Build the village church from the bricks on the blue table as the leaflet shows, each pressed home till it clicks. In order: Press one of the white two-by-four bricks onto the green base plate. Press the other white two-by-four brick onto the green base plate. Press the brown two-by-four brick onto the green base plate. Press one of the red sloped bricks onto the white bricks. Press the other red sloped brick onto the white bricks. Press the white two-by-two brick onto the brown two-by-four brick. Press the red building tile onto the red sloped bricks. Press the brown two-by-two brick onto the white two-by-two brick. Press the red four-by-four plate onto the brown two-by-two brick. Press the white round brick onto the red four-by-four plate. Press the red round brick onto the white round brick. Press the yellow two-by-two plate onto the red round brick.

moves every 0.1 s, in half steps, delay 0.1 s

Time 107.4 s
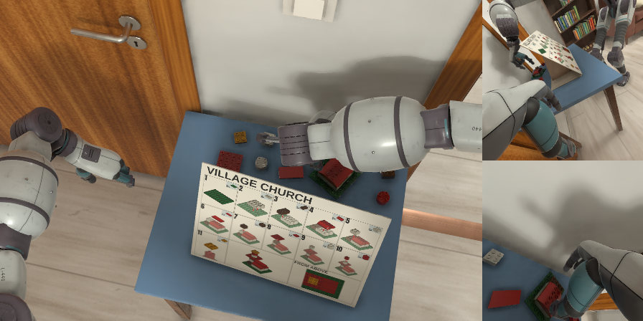C567 R541829397523597491535501594050t521510653i522605655m509555590e621727358 L410837377500600500401500512050t521490653i521394655m509446593e391758278

R443502531502414507500e536498490
R443504529502414509500e541504489
R443502529499414510500e541506489
R443502529499416510500e538510490
R443502531497416510500e533514493
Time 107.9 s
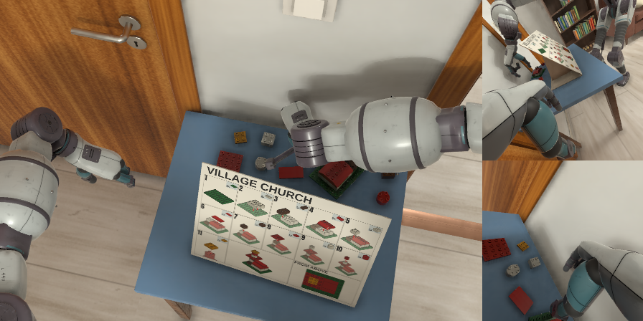C567 R525829406520598507460501592049t521510653i521605655m509554593e629726356 L410837377500600500401500512050t521490653i521394655m509446593e391758278

R445504530498418508500e520516497
R449504531496420507500e498496499
R457512527496432507500e480486503
R464520525496446507500e477502508
R469530520496454507500e481530513
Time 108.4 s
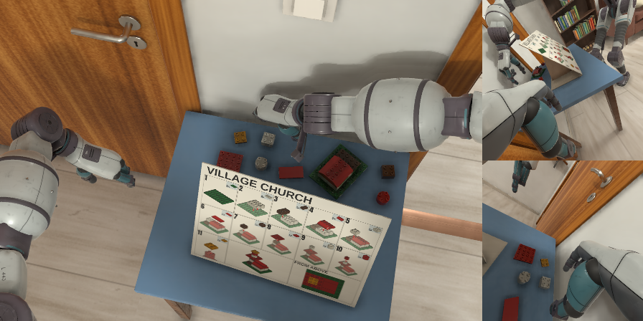C567 R513831413510599513413502550049t521510653i521605655m509554593e626726356 L410837377500600500401500512050t521490653i521394655m509446593e391758278

R473538519496460505500e489558517
R481556515499472504500e493568517
R490568507499484504500e489562516
R498556501
R499530502
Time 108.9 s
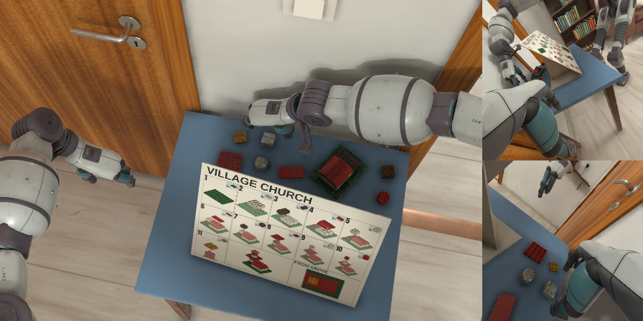C567 R508844416504599513404500529049t521510653i521605655m509554593e623739360 L410837378500600500401500512050t521490653i521394655m509446593e391758278

hold
R500504500500500500500
hold
hold
hold
R502510501t500502500i500498500
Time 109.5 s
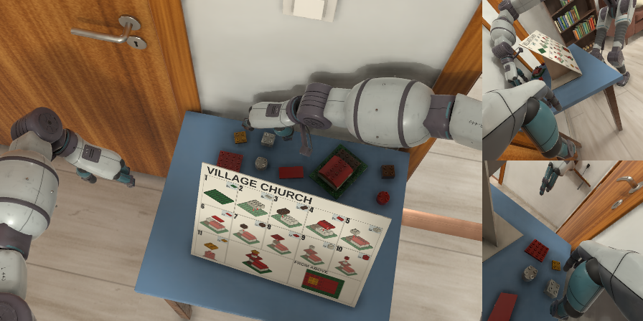C567 R508846416504599513404500529049t521510653i521605655m509554593e623740360 L410837377500600500401500512050t521490653i521394655m509446593e391758278

R504520499t500506500i500494500
R504528499t500509500i500491500
R502530501t500511500i500490500
R500526500t500502500i500497500
R500520500t501513498i502487498m500500498
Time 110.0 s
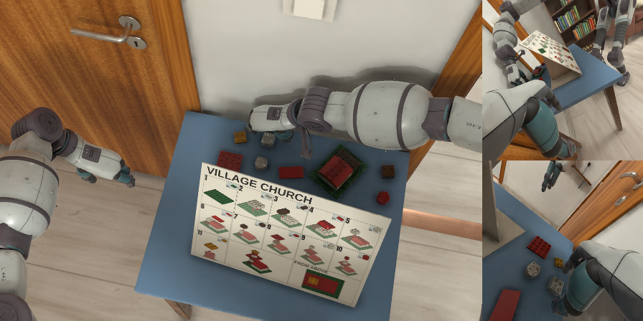C567 R509852416504599513404500529035t521520653i522596655m509554593e622744361 L410837377500600500401500512050t521490653i521394655m509446593e391758278

R500514500t500499500i500498500m500500501
R500508500t500502500i500498500m500500501
Rt500503500i500497500m500500501e502508501
R500500500t501516497i502484497m500500497
Rt500501500i500501500m499500500
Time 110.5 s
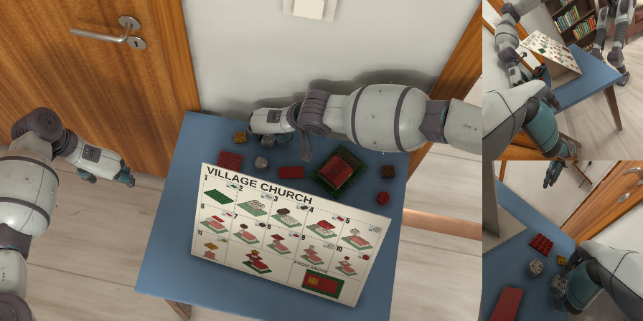C567 R509854416504599513404500529026t522525653i522589654m509554593e623746361 L410837377500600500401500512050t521490653i521394655m509446593e391758278

Ri499506501m500500501
R498500499t499492502i498510502
Rt500500501i500499501
Rt500506500i501493500
Rt500510500i501489500
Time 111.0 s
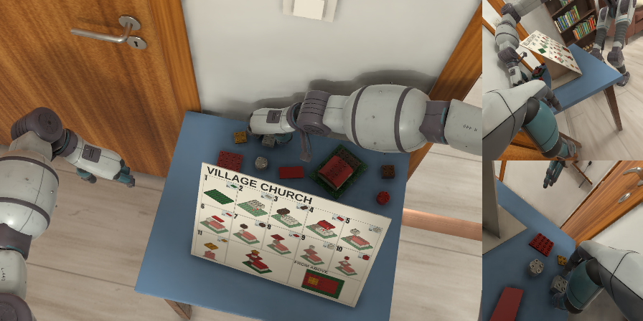C567 R509854416504599513404500529026t521526654i522590655m509554593e622746361 L410837377500600500401500512050t521490653i521394655m509446593e391758278

Rt500511500i501494500
Rt500504500i501495500
Rt500501499i500496499
Rt501514496i502482495m500500497
Rt503528491i505471490m500499496
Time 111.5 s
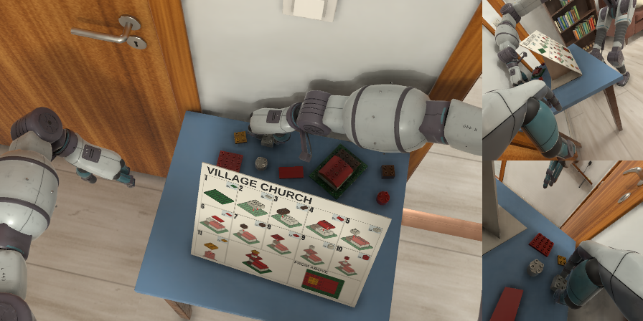C567 R509854416504599513404500529015t521533653i523582655m509554593e622746361 L410837377500600500401500512050t521490653i521394655m509446593e391758278

Rt504535487i506466486
Rm500500496
R500498500t505535487i503466485m500500496
R500494500t508533488i499465485m500500496
R504484499i499466486m500500496
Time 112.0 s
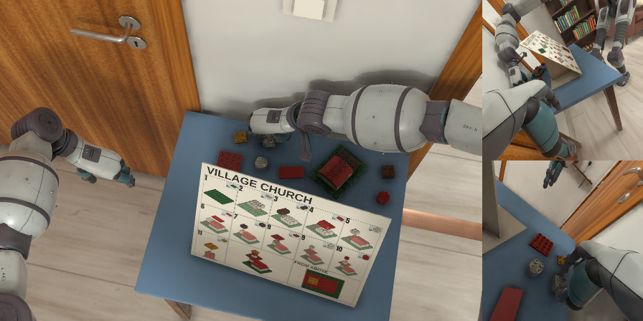C567 R509854416504599513404500529010t517536652i527580655m509554586e623746361 L410837377500600500401500512050t521490653i521394655m508446593e391758278

R519466493500504500500t510532489i504468487m500500496
R542452485500510500500t508530490i502470488m500500496e549474483
R578452477500520500500t508528491i497471489m500500497e593486467
R603460470500526500500t509526492i499473490m500501497
R616468466498530499500i504475491
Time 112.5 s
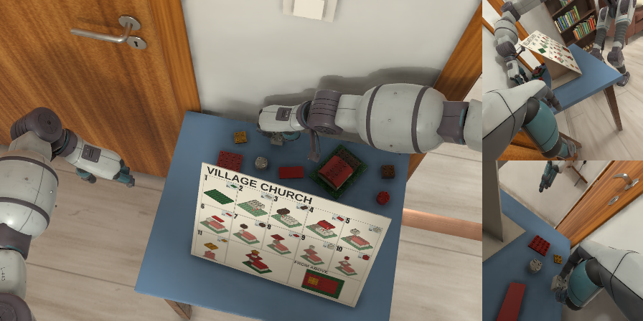C567 R520844412505599513408500538012t522535653i523580655m509554581e640742355 L410838377500600500401500512050t521490653i521394655m509446593e391758278

R615468465498530499500t504525492i504476492m500502498
R615472463498530499500e606494437
R611478464499530498500e596496436
R597488468499526498500t501526492i504474491e582508443
R578504475499522498500t501527491e562512454
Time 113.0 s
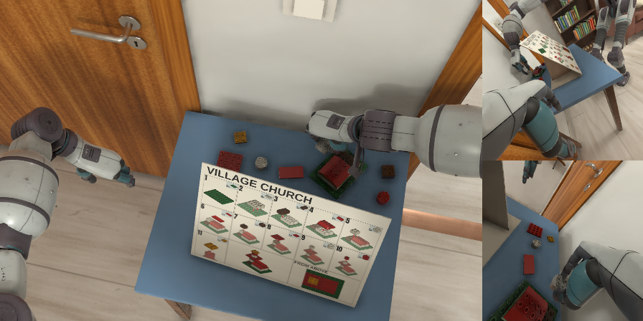C567 R549837403508599511421500562013t525535653i523580655m509556578e667742339 L410837377500600500401500512050t521490653i521394655m509446593e390759278

R552510486500514500500 Le501496502
R530520490499508498500e521514485
R511508499i505473490e508506494
R507512498
hold
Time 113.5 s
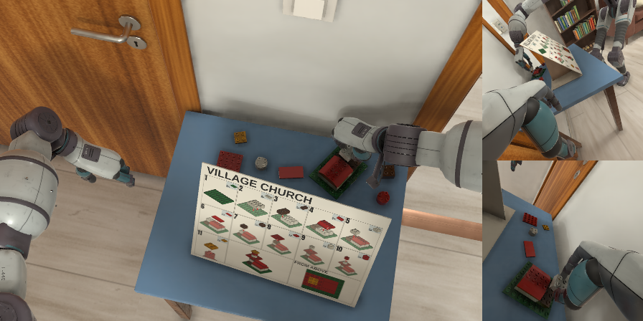C567 R560840400510599510427500569013t524535653i523580655m509556578e672744335 L410838377500600500401500512050t521490653i521394655m508446593e390759278

Ri504472490
Rt502528491
hold
hold
R504506499502498501500
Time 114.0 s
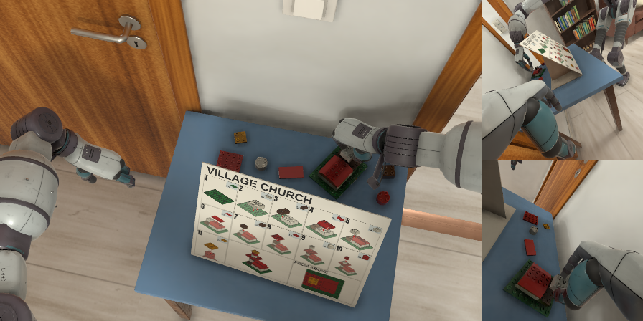C567 R560840400510599510427500568013t524535653i523580655m509556578e672744335 L410837377500600500401500512050t521490653i521394655m509446593e390759278

R508512500504498499500
R508522500504498499500t502527491i505473490
R502526501
R501524498
R497516497
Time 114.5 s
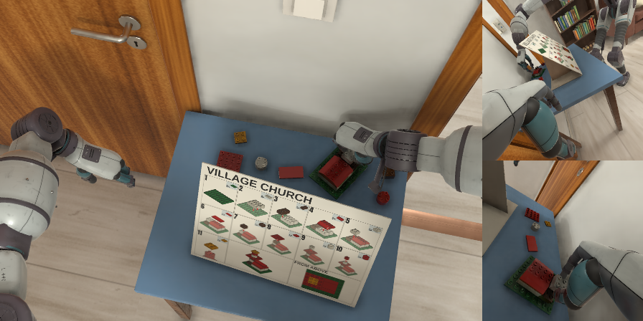C567 R561845400510599512426499567013t524535653i524580655m509556578e673747335 L410837377500600500401500512050t521490653i521394655m509446593e390759278

R497510497
R499508498
R500506500
R500504500
hold
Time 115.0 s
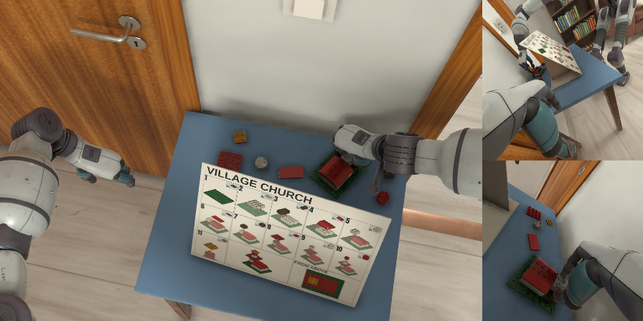C567 R561847400510599512426499567013t523535653i524580655m509556578e672748335 L410837377500600500401500512050t521490653i521394655m509446593e390759278

R500502500
Rt501528491i503472489
R500502500
hold
hold
R499500502i505471489
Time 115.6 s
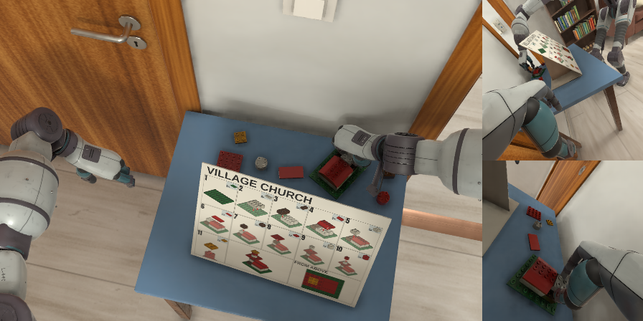C567 R560847400510599513426499568013t523535653i523580655m509556578e672748335 L410837377500600500401500512050t521490653i521394655m509446593e390759278

R499498502500502500500
hold
hold
R498502499
hold
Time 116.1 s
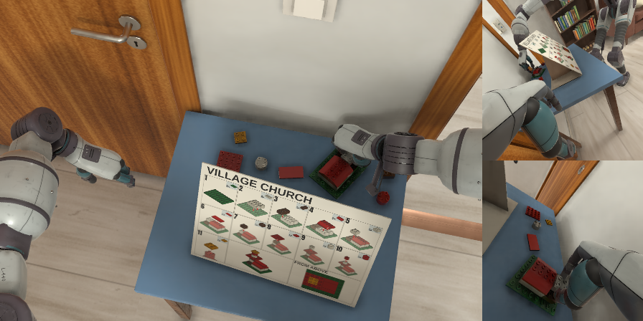C567 R560847400510599512427499568013t522535653i523580655m509556578e672748335 L410837377500600500401500512050t521490653i521394655m509446593e390759278

R500504500
hold
hold
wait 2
R500506500
R500510500
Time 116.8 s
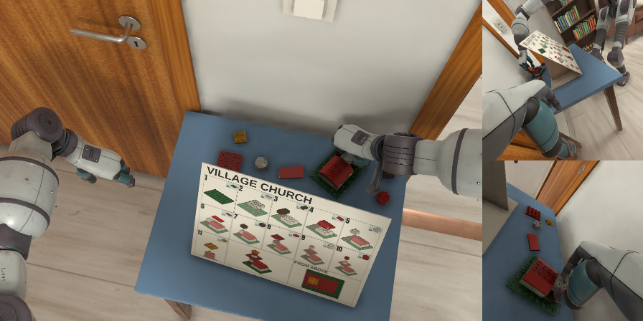C567 R560847400510599513427499568013t522535653i523580655m509556578e672749335 L410837377500600500401500512050t521490653i521394655m509446593e390759278

R500514500
R500516500
R500518500
R500518500e494500505
R500520500
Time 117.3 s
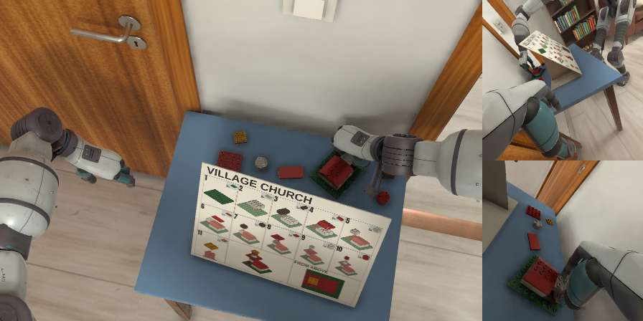C567 R560848400510599513427499568013t522535653i523580655m509556578e672749336 L410837377500600500401500512050t521490653i521394655m508446593e391758278

R502524501
R502524501t503530490i505471489
R502522501t503531489i505469488
R502514501t504532489i506468488
R502506501i506468487
R500504500t504533488
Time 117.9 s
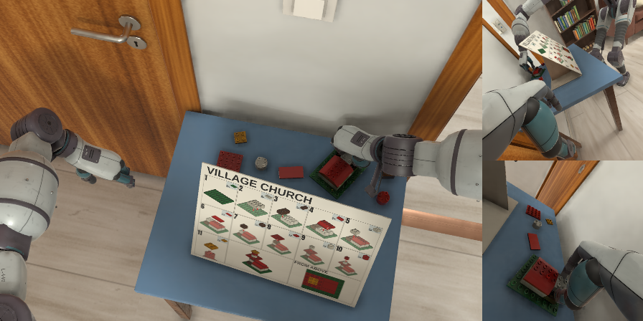C567 R560848400510599513427499568013t522534653i532579655m509556578e672748336 L410837377500600500401500512050t521490653i521394655m509446593e391758278

hold
Rt506532489i494471488
Rt509532489
hold
R502506501499504498500t511531490
R502502501500514500500t512530490i494473489
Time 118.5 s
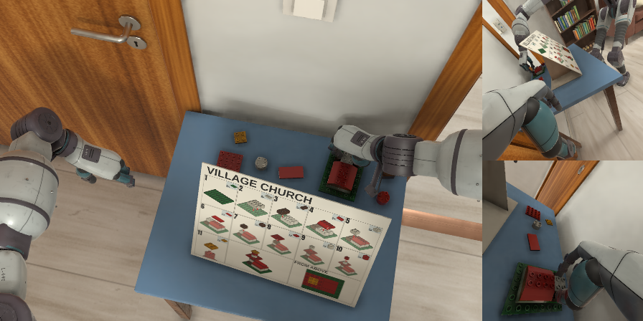C567 R560848400510599513427498568011t518535653i535577654m509556578e672749336 L410837377500600500401500512050t521490653i521394655m509446593e391758278

R504500501500524500500t512529491i493473489
R506500502500530500500t513528491i494474490
R504502501500532500500t512527491i498475490e484508512
R502502501500534500500t507526492i503478492
R502502501501534498500t504525492
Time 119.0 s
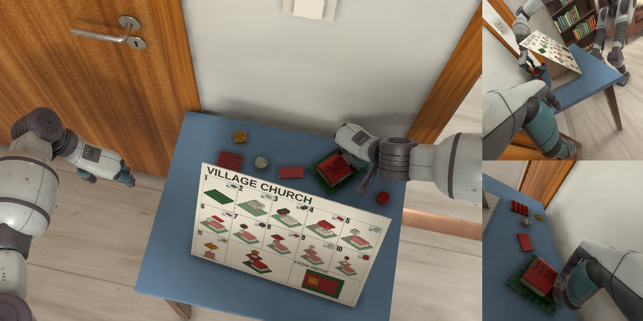C567 R561848400512599510445498583013t527534653i524579655m509556578e670751337 L410837377500600500401500512050t521490653i521394655m508446593e391758278

R504504499501534498500t501526492
R504502501501534498500t501527491i504473490e478502519
R504502499501534498500t501530490i505470489
R502502499501534498500t502531489i505469488
R502500499500534500500
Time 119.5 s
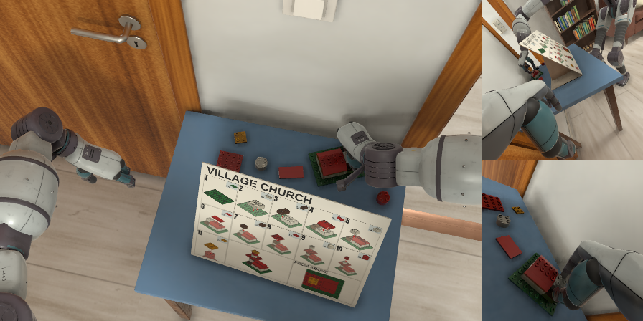C567 R562848400515599506473498596013t526535653i523580655m509556578e665752341 L410838377500600500401500512050t521490653i521394655m509446593e391758278

R502502499500534500500
R502502499501534498500e469500522
R501502496501532498500
R499502496501532498500t502530490
R499502496500534500500i505470489
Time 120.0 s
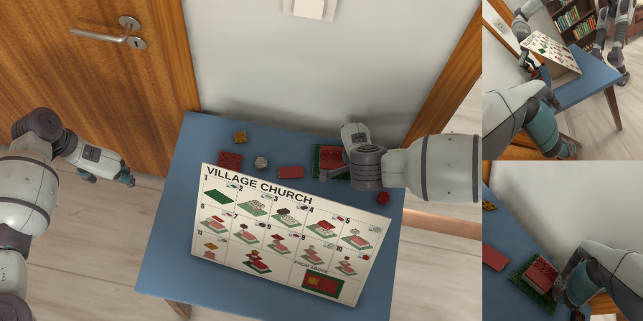C567 R563848399515599501502498600013t526535653i523580655m509556578e659754346 L410837377500600500401500512050t521490653i521394655m508446593e391758278

R499502498500534500500e467500521
R499502498500534500500t501529490i505471489
R499502496501532498500
R499502496501526498500t502528491i505472490
R501502498500516500500
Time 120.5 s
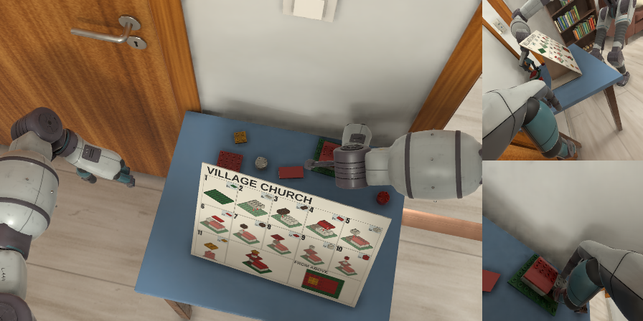C567 R563848398515599498531498595013t524535653i523580655m509556578e652755350 L410837377500600500401500512050t521490653i521394655m509446593e391758278

hold
hold
hold
hold
R500502500500488500500
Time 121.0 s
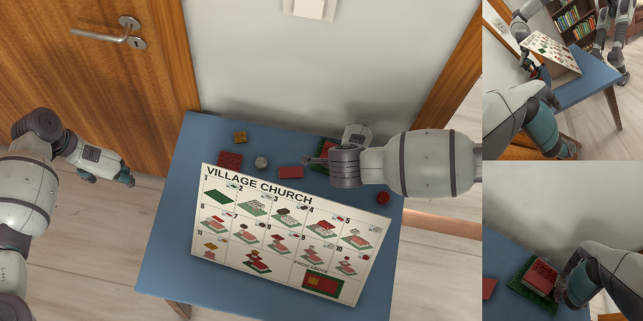C567 R563848398514599497535498594013t523535653i524580655m509556578e651755350 L410837377500600500401500512050t521490653i521394655m508446593e391758278

R500500500500478500500t503527491
R501500498499472502500
R499502498501472502500e528492483
R499502498501470502500
R498502499499470502500
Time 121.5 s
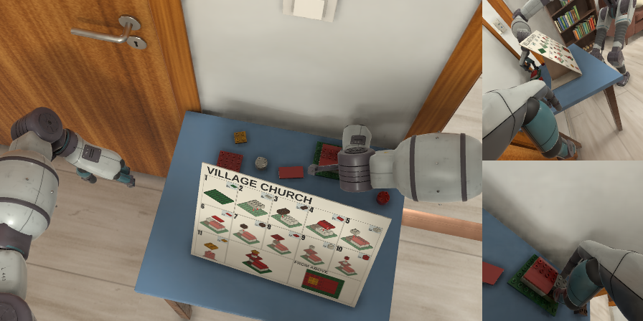C567 R562848398514599501513497599013t524535653i523580655m509556578e657754347 L410837377500600500401500512050t521490653i521394655m509446593e391758278

R500502500499472502500
R500502500499476502500
R499502498499484502500
hold
R500502500t501528491i505471489
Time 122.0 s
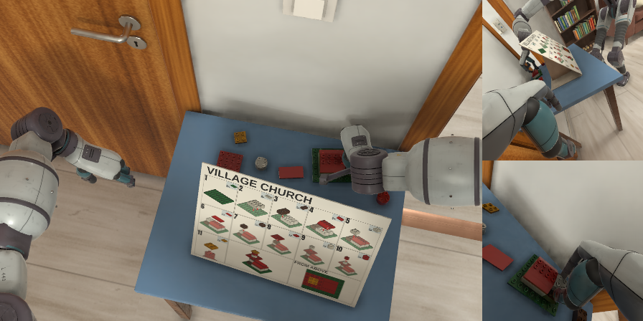C567 R562848397513599503496498600013t524535653i523580655m509556578e662754344 L410837377500600500401500512050t521490653i521394655m509446593e391758278

hold
hold
Rt500514497i502485496
R500500500t501500500i499500500
Rt500499500i500501500
R502500501
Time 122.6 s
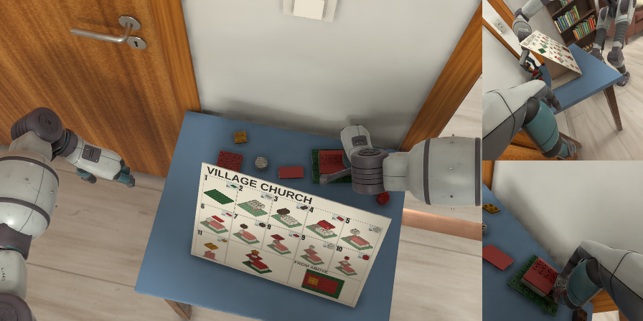C567 R562848397513599502496498600016t523533653i523582655m509556578e662754344 L410837377500600500401500512050t521490653i521394655m509446593e391758278

R502494501t500500499i500500499
R500488500t500499500i500501500
R498478499t500496500i499505500m500500501e502484499
R500470500t499492500i499509500m500499506e501480498
R499462502t499494500i499506500m500499507
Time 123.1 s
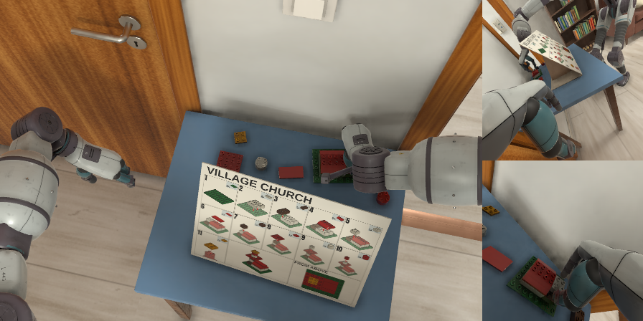C567 R562844397513599503496498600022t523529653i523587655m509556580e663752343 L410838377500600500401500512050t521490653i521394655m508446593e391758278

R496460501t499497500m500500507
R472470496497500510500t499500500m500500507
R442482493496500522500m500500507e487502509
R414492489494500534500m500500503e481510513
R403490490495500538500m500500502e479514515
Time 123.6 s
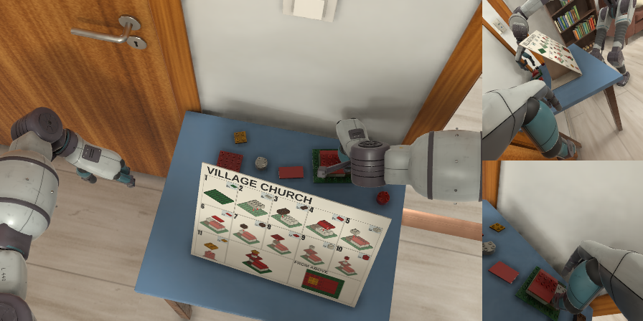C567 R551837396499600500497500600026t522526653i522590655m509555591e661751344 L410837377500600500401500512050t521490653i521394655m508446593e391758278

R435494493496500528500m500499502
R476496497
hold
hold
R499500502
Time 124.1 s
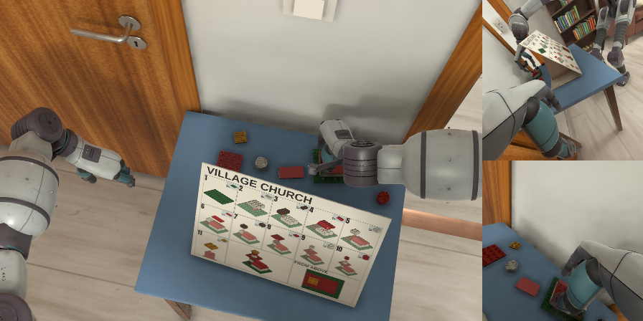C567 R542836395487599498497501600026t522526653i522590655m509554593e660752345 L410837377500600500401500512050t521490653i521394655m509446593e391758278

Rt499496501i499506501
Rt499484503i499519502
Rt500474502i499531500
Rt500467498i500531497
Rt501476496i501520496
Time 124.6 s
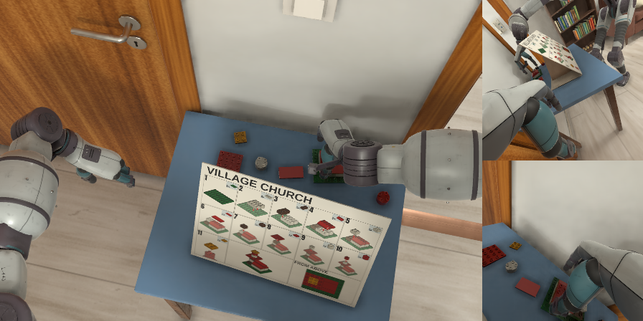C567 R542836395487599498496501600067t521500655i521621655m509554593e660752345 L410837377500600500401500512050t521490653i521394655m509446593e391758278

hold
hold
hold
hold
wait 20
R482504499497490510500t500508502i500498501
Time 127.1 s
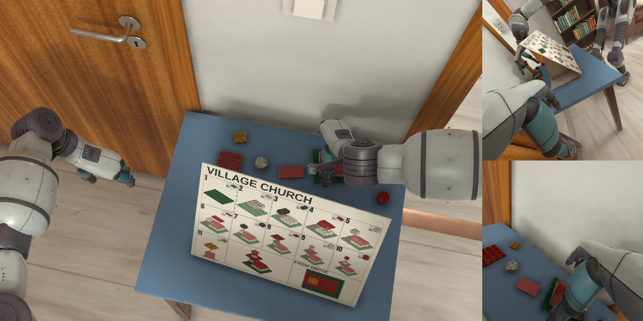C567 R542836395487599498496501600085t522487652i522629653m509554593e660752345 L410837377500600500401500512050t521490653i521394655m509446593e391758278

R461510499496480520500t500511502i500495502
R445528509493476529500t500513501i500492501
R441548518492482533500t500512500i500490501e494538505
R453558503495506526500t499510500i499490500e487546509
R470556481498526514500t499509500i499493499e480550511
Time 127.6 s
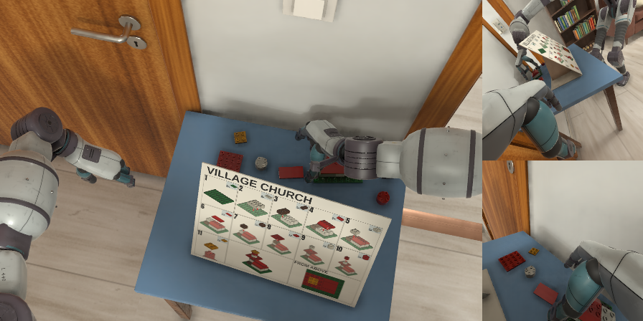C567 R529844396468594491484504599060t522504653i522616656m509554593e658760346 L410838377500600500401500512050t521490653i521394655m509446593e390758278

R485544475500524506500t500508499i500493499e483540508
R496530486501512502500t501510493i500492500
R501516498t502510487i501490496
Rt502510483i501490490
Rt501505489i502490485
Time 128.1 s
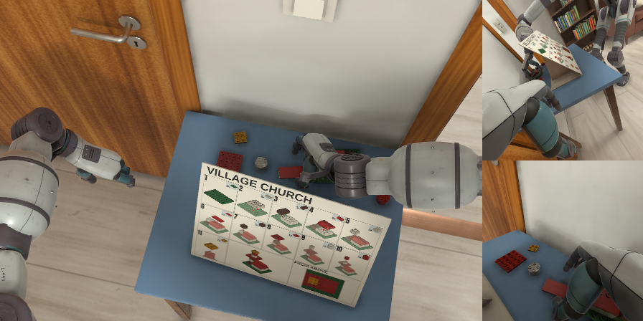C567 R527851393464593495496504600037t523520641i522600651m509554593e656766347 L410837377500600500401500512050t521490653i521394655m509446593e391758278

Rt501505492i503491485
Rt500506496i500498499
Rt501512495i500494503m500500497
Rt500501499i500499496m499500500
Rm500500501
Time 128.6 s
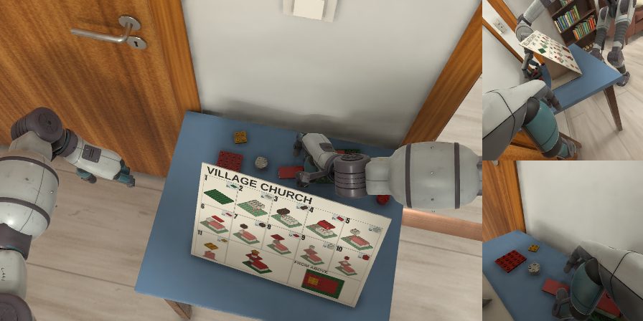C567 R527851393464593495495504600021t524531632i524590641m509554591e656766347 L410837377500600500401500512050t521490653i521394655m509446593e391758278

R498502499
R495510496t500502500i500500501m500501500
R493522496t500499500i500499500
R491532495500498500500t500499500
R490536497m500500501
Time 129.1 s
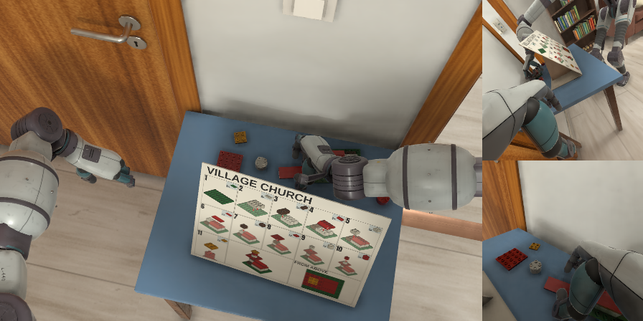C567 R526855393464593494495504600025t524527633i525590635m508555592e655768348 L410837377500600500401500512050t521490653i521394655m509446593e391758278

R490532497
R492524500e488508507
R494516498
R496510499
R498506499
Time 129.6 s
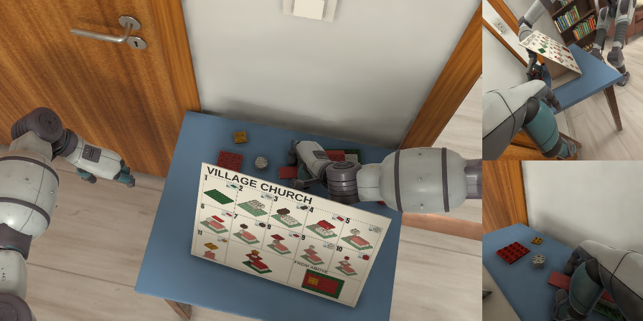C567 R524861392464593494494504600026t524526633i525590635m508555593e652771349 L410837377500600500401500512050t521490653i521394655m508446593e391758278

hold
R500504500
Ri500500501
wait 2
Rt500503500i500498501
Rt500507500i501494501
Rt500510500i501491500
Rt500510500i501489500
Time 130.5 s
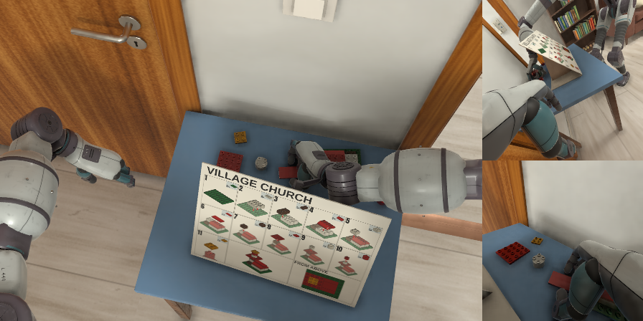C567 R524861392464593495494504600019t524530633i526586635m508555593e652771349 L410837377500600500401500512050t521490653i521394655m509446593e391758278

Rt500507500i500495500
Rt500497499i500498499m500500499
Rt501505496i502490495m500500496
Rt502512493i503484492
Rt501512495i502487494m500500496
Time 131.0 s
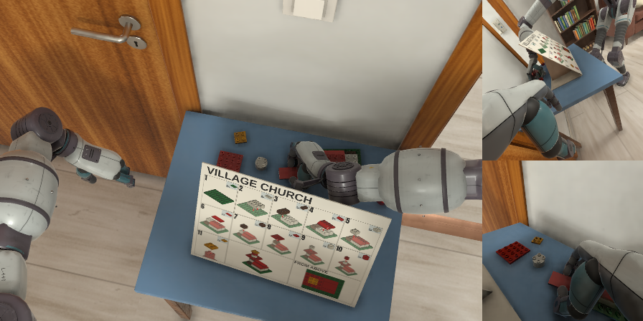C567 R524861392464593494494504600014t524533633i526580634m508555591e652771349 L410837377500600500401500512050t521490653i521394655m508446593e391758278

Rt501516494i503484494m500500496
R500500500i503483493m500500496
R500496500t501517493m500500496
R500490500i503482491m500500496
R500484500t501516493i503484493m500500496
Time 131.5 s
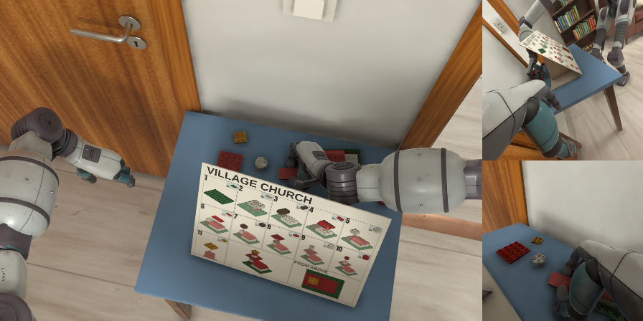C567 R524861392464593494494504600013t525534634i526579635m509555585e652771349 L410837377500600500401500512050t521490653i521394655m509446593e391758278

R501468504t501511495i502488495m500500496
R502448509t500509496i501491496m500500496
R511428518t500510495i501490495m500501497e514456496
R527416522500502500500t500509496e529444488
R556428523500504500500t501510495
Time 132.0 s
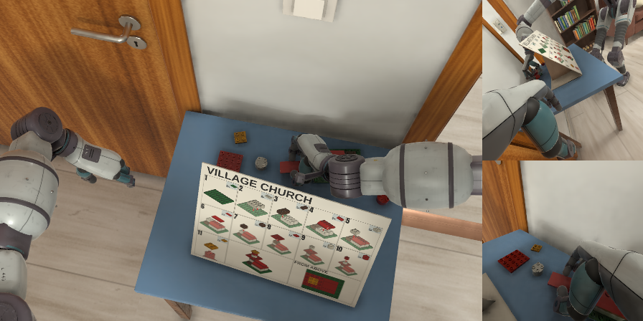C567 R525848395464593495495504600013t524534634i526579635m509555579e656763347 L410837377500600500401500512050t521490653i521394655m509446593e391758278

R586462513498506499500t501509496
R596496507498506499500t501511495i502489495
R582516503500504500500t500510495e555502456
R555522504500502500500t500509496i502491496e536498471
R529522502500502500500t500510495i502490495e519500485
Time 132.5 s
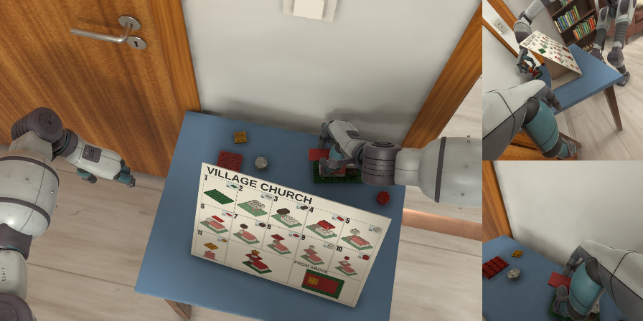C567 R545843398464593496499504600014t525534634i526579635m509556579e671760336 L410837377500600500401500512050t521490653i521394655m509446593e391758278

R512518501t501512494i502488494e508504494
R506512502t500508496i501491496e501506498
R504506501
R502502501
hold
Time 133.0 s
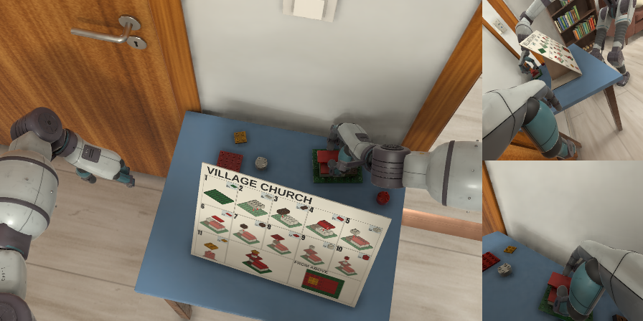C567 R548846398464593496500504600014t524534634i526580636m509556579e672761336 L410837377500600500401500512050t521490653i521394655m509446593e391758278

hold
hold
hold
R509504498
R516508496
R513510498
